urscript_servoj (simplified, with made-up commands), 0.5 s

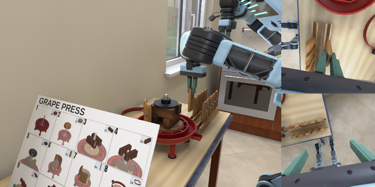R joints 159 32 -89 99 -53 105 -107, 412 -130 1175, 0 0 -100, 0 -100 0, 110. L joints 143 29 -104 104 109 -83 156, 480 110 974, 0 0 -100, 100 -8 0, 11. Torso joints 367. Base. Camera 149 1008 1264, 55 -78 -31, -82 -57 -1
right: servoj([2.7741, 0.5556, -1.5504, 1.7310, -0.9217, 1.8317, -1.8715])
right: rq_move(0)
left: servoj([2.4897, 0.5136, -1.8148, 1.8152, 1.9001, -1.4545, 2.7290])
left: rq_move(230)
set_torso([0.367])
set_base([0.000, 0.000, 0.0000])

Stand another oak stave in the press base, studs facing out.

right: servoj([2.7755, 0.5556, -1.5497, 1.7311, -0.9209, 1.8324, -1.8711])
left: servoj([2.4818, 0.5645, -1.7204, 1.6006, 1.9017, -1.6277, 1.7014])
left: rq_move(255)
